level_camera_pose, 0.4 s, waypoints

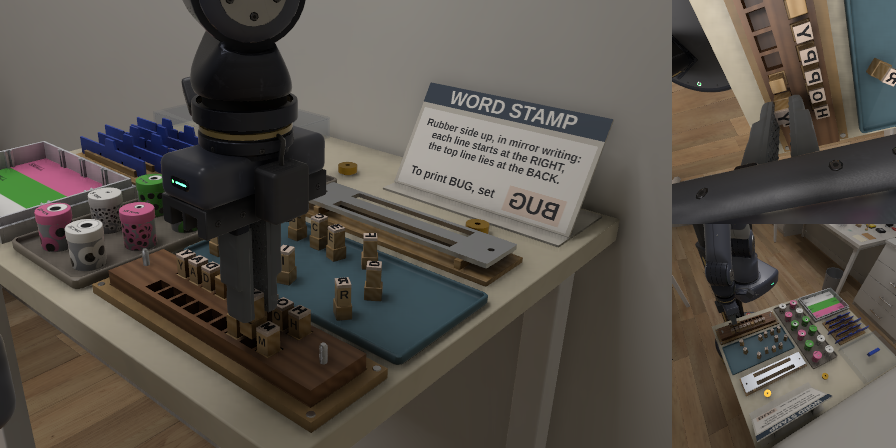R -60 271 460, -1 100 -1, 67 1 74, 12. Base. Camera 333, 0 41 91, 100 -1 0
R485568365499600499567501574012 B500500500

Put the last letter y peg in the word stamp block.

R485571365499600499567501574009
